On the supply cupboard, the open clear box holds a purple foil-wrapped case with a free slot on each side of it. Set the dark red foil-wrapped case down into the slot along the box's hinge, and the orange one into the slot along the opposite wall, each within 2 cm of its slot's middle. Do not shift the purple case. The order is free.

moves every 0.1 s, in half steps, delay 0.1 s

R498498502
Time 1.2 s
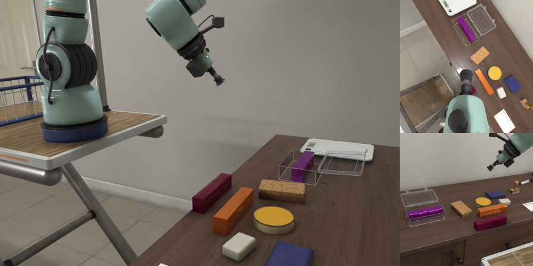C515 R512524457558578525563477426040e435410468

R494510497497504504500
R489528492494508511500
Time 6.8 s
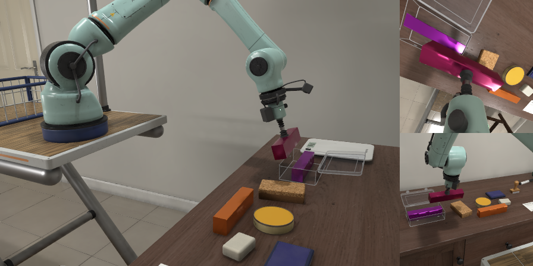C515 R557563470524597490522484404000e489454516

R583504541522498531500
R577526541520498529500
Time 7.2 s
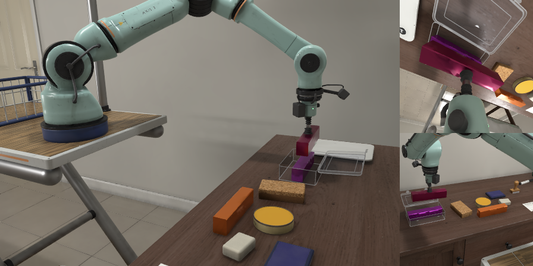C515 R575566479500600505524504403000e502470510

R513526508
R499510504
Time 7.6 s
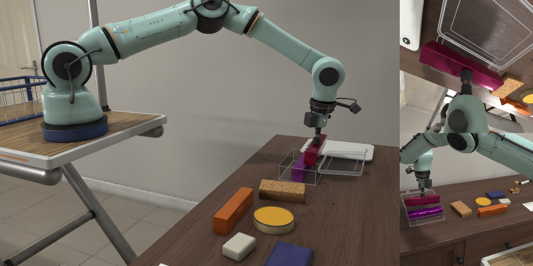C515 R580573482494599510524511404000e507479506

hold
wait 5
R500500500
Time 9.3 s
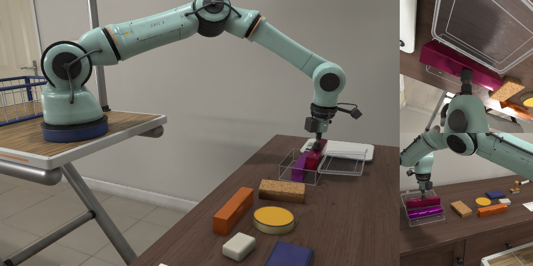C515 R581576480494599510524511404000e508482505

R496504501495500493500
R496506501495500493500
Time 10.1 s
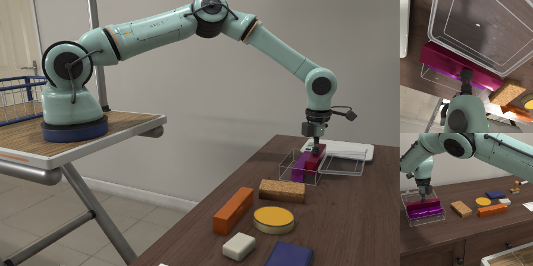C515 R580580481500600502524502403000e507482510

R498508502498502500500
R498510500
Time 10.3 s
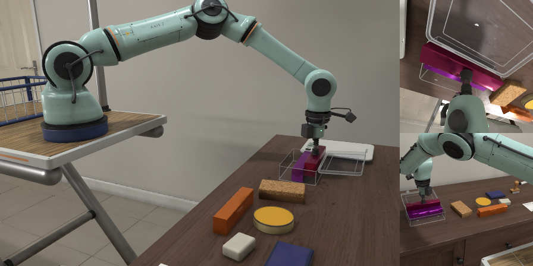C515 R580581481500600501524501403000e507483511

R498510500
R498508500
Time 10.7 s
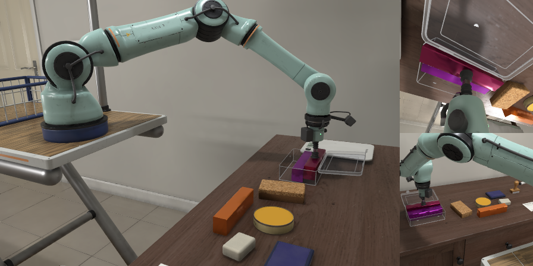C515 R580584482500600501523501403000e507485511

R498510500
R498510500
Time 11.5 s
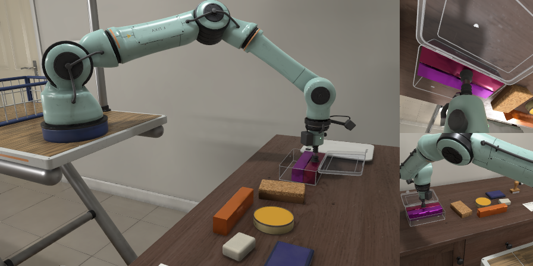C515 R580586482500600501523501403000e508487511

hold
R496492499
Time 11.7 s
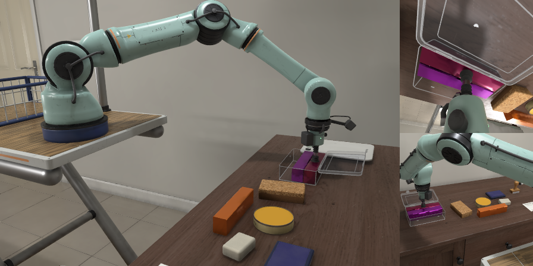C515 R580586482500600501523501403040e508487511

R493468495500500498500
R485442488499498494500
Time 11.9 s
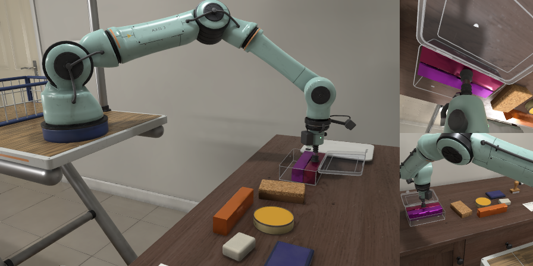C515 R580585481500600501523501403040e508487511

R473424474498498484500
R463420461500500474500
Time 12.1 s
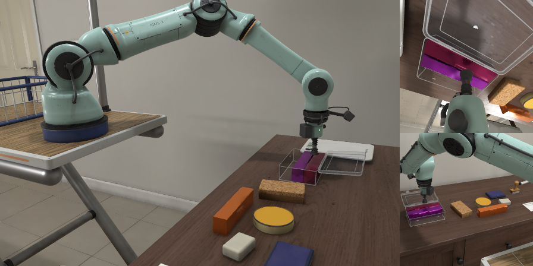C515 R578578480504600500524499403040e506481512

R449436447498500467500
R436460439497500465500
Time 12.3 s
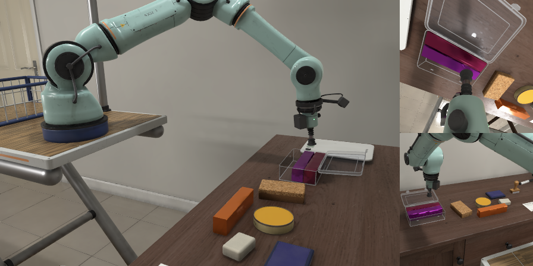C515 R574570475515599500524496403040e501470511

R428480434495500465500
R428492434492500467500
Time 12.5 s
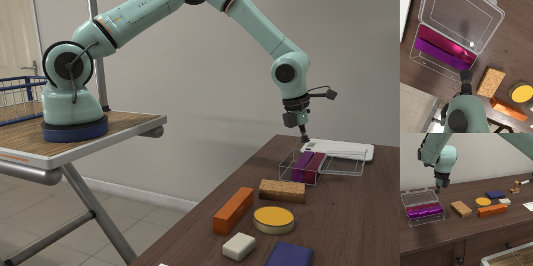C515 R567567467528596499523492403040e497459508

R437498445491502477500
R449498459490502485500e482458425
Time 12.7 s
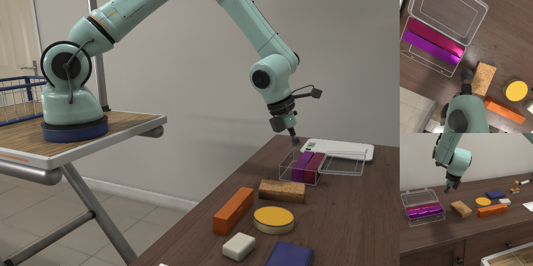C515 R559566460540592496521486403040e494450498

R454500466490500487500e481464405
R445498458489502490500
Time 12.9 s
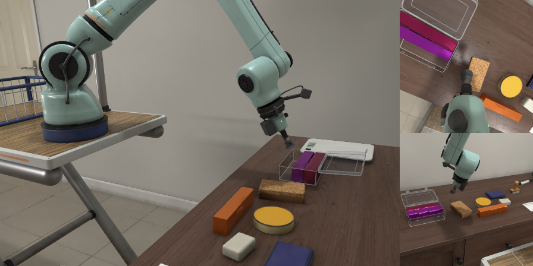C515 R554567457544589492520481404040e492445490

R429496446488502496500
R417496442488502500500
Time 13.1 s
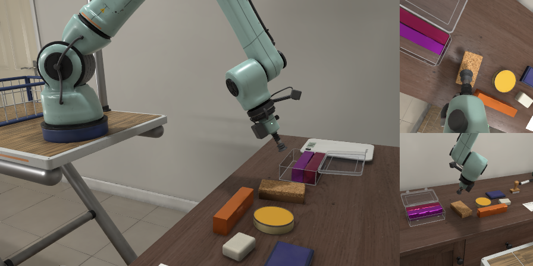C515 R548567451547587487518477405040e489441476

R413496444488502502500
R410498448490502503500
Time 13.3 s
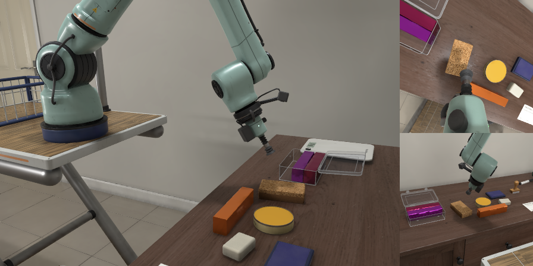C515 R538566445546587483518472406040e484438461

R408500447492502503500
R406506449494502503500
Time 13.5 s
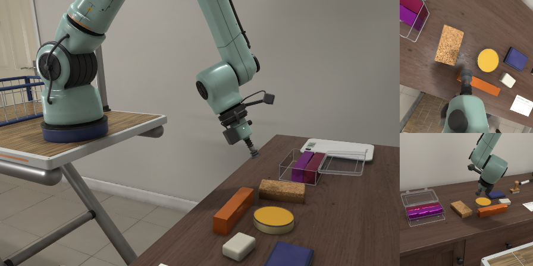C515 R529566439545587479517469407040e479436452

R407516455496502503500
R422522463
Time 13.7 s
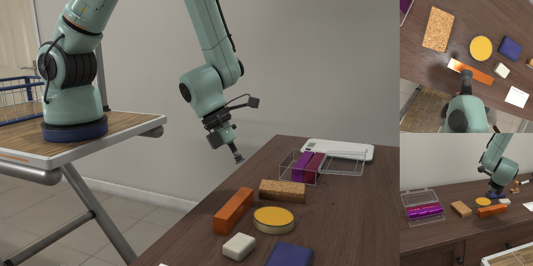C515 R518567433544587477517467407040e475435445

R448522479498500500500
R473516490
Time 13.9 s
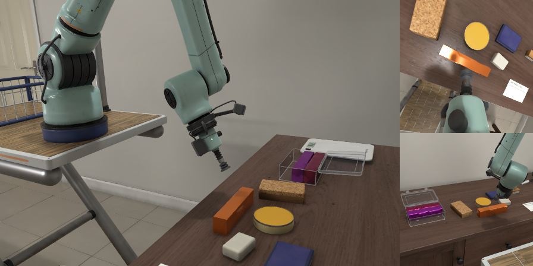C515 R511570429544587476517466407040e472436438

hold
hold
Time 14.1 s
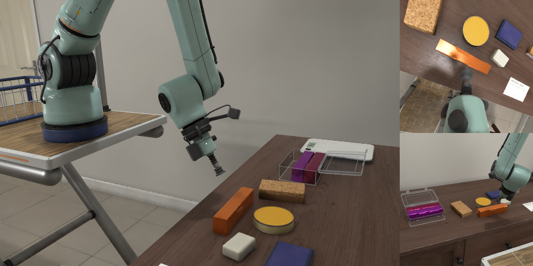C515 R509572428544587476517466408040e472438434

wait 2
R498498502
hold
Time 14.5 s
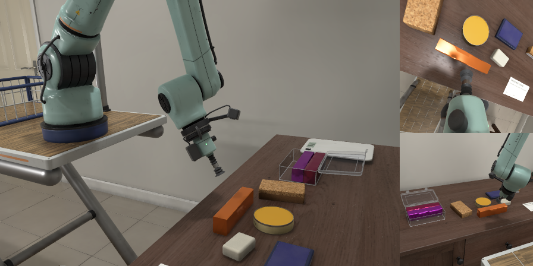C515 R509572428544587476517466408040e472438434

hold
R509508493505500511500
R520518489511500520500
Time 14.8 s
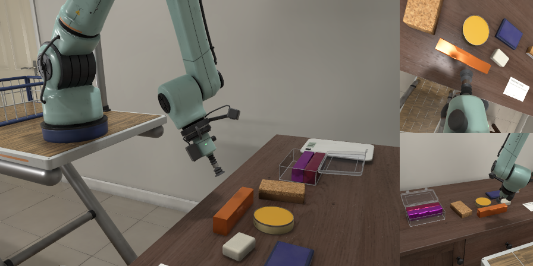C515 R509572428543587476517466407040e472438434

R524522489515500524500
R519522491515500526500
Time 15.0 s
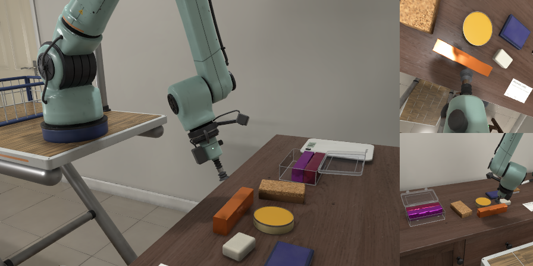C515 R512575427535592481520473406040e475438438

R519522492515500526500
R517524492515500526500
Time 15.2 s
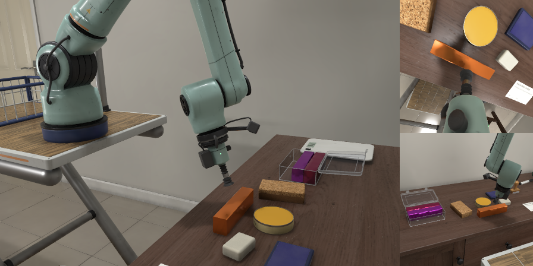C515 R514578426526596486523480405040e483440448

R509526493513502524500
R503528496509502519460
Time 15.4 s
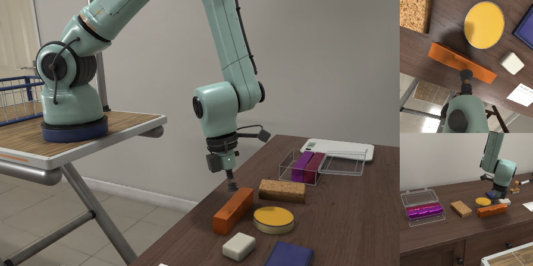C515 R516581425516598492524488404040e491446461

R500524498505500511500
R500520500
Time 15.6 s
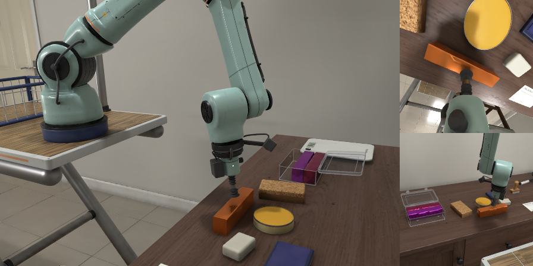C515 R516584424510599495524493403040e497451466

R498516500
R498512500
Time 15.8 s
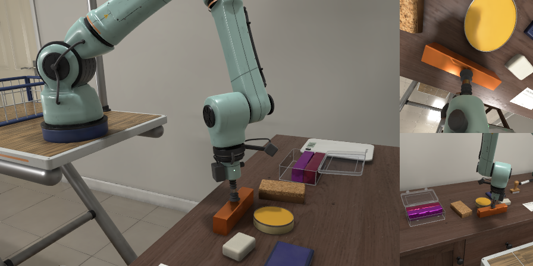C515 R517586424509599495524493403000e498453466

R498506502
hold
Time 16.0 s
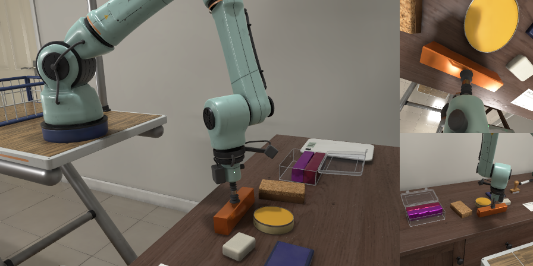C515 R517587424509599495524493403000e499454465

hold
hold
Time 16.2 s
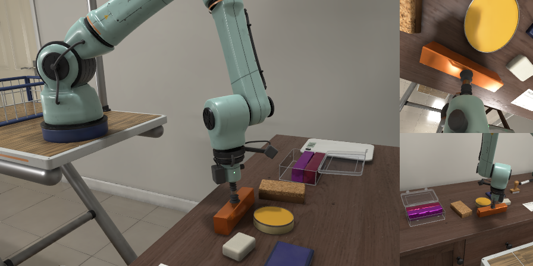C515 R517587424509599495524493403000e499454465

hold
R501476504
R505446509498500498500
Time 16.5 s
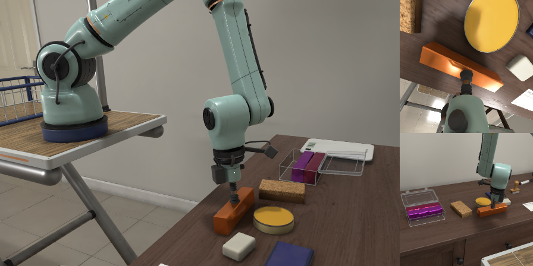C515 R517587424510599495524493403000e499454465

R516420518493500489500
R527408528490500483500
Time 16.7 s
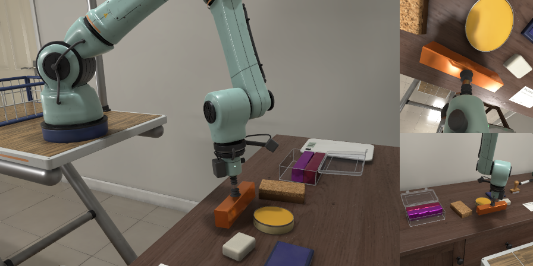C515 R517582425510599495524492403000e497451468

R543418540487500478500
R558438552485500476500
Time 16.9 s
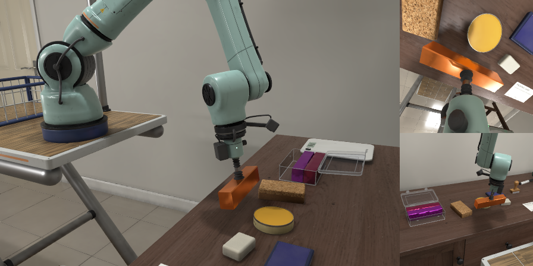C515 R520572428517598491524487404000e491443474

R566464563485500474500
R573488570487500474500
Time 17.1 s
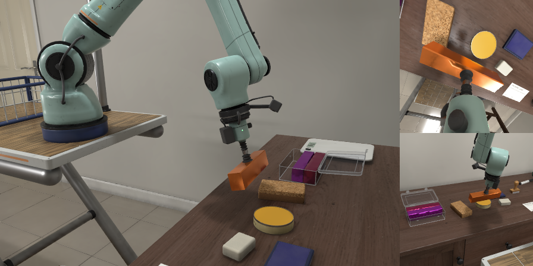C515 R527565434526596486522480405000e487439481

R574498577489500480500
R572500580491500489500
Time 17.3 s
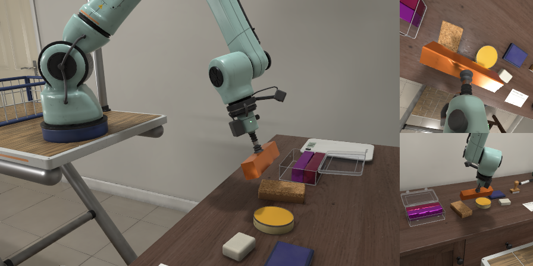C515 R535563441535592481520473406000e486438486

R567500584498500502500
R563498585504500513500e505570640
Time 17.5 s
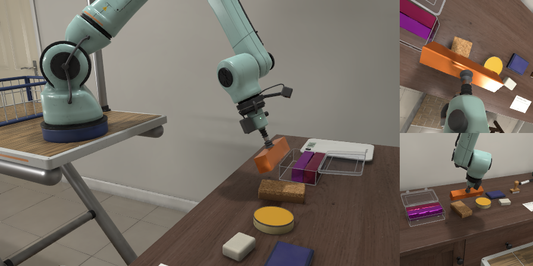C515 R543563450539589478518469407000e487442498

R559496589507502521500e501570613
R555498588511502526500e503564583
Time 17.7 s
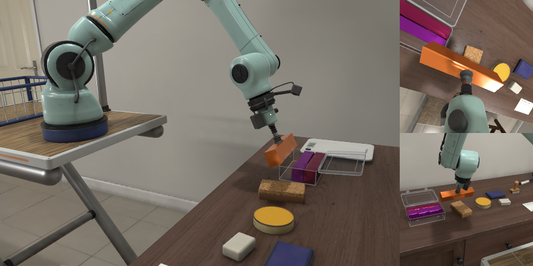C515 R550563460535592479520472406000e488450514

R550500592511502526500
R546506591511500524500
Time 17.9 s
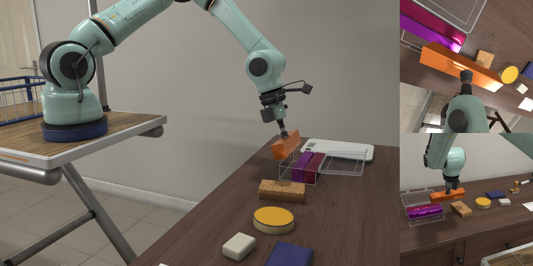C515 R556563470525595483521477405000e488457523

R539526584509500521500
R529548570508502517500
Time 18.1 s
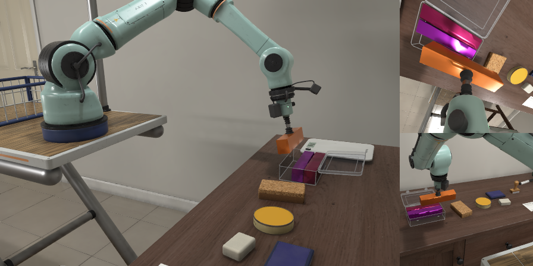C515 R561564480516598486523483404000e489463528

R515544540505500509500
R504526513
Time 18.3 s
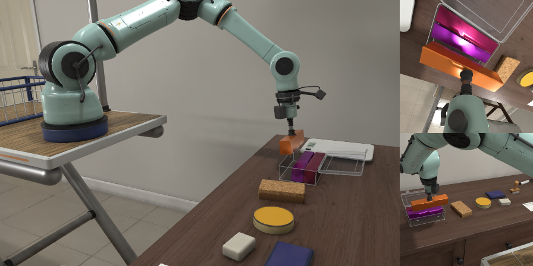C515 R565569488509599489524487404000e492470530

R500510500502500500500
R498502500
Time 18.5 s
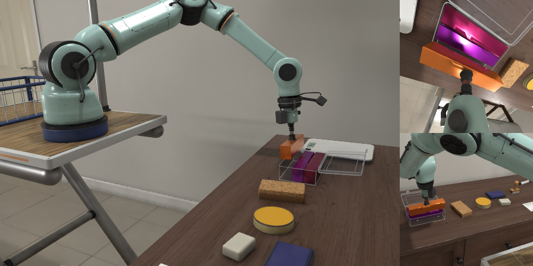C515 R566573490508599490524488404000e493472530

hold
hold
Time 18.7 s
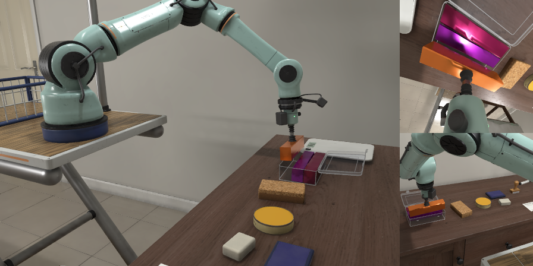C515 R566573490507599490524489404000e493473530

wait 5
R500500500
R500504498
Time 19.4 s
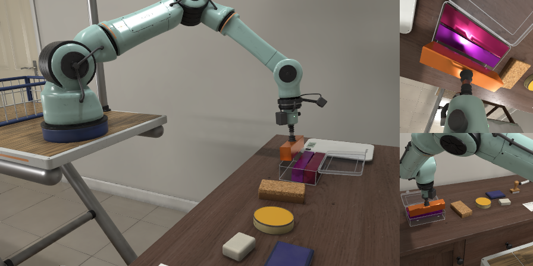C515 R566573490507599490524489404000e493473530

R500508498
R500508498
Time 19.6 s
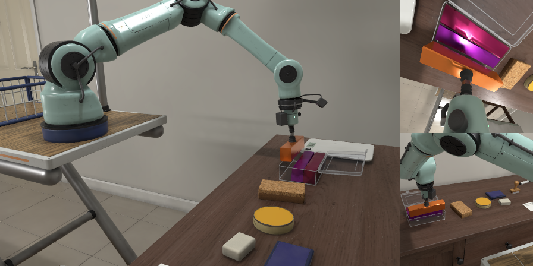C515 R566574490507599490524489404000e493473530

R500506498
R498504502
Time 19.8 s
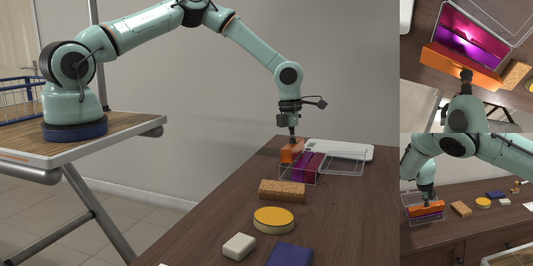C515 R566575489507599490524489404000e494474529

R497502504
R497500504
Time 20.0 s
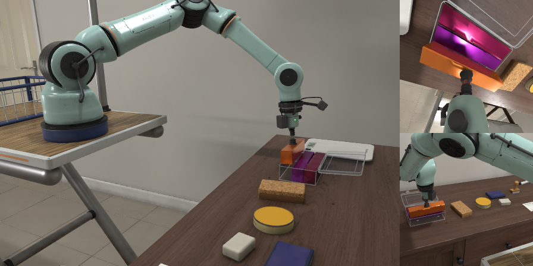C515 R566576490507599490524489404000e494474529

R497498504
R497500504502500502500
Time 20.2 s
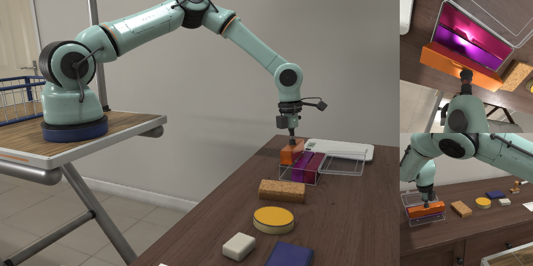C515 R566576490507599490524489404000e494475530

R500502500503500506500
R502506498505500507500
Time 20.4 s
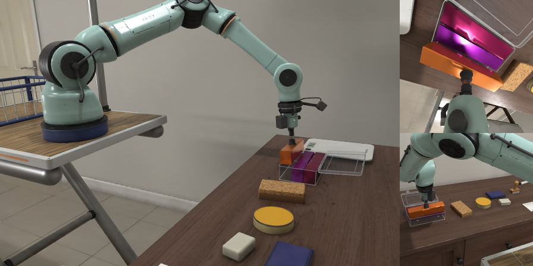C515 R566576490506599491524489404000e494475530

R500508498505500507500
R500508498505500505500
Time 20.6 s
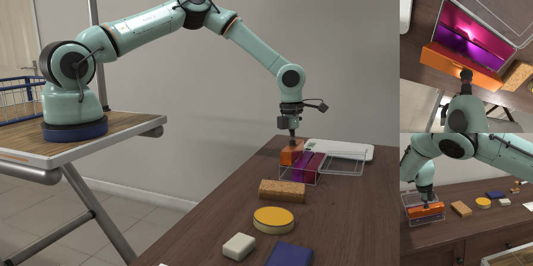C515 R566577490504600492524492403000e496476528

R501508496508500503500
R499508496508500503500
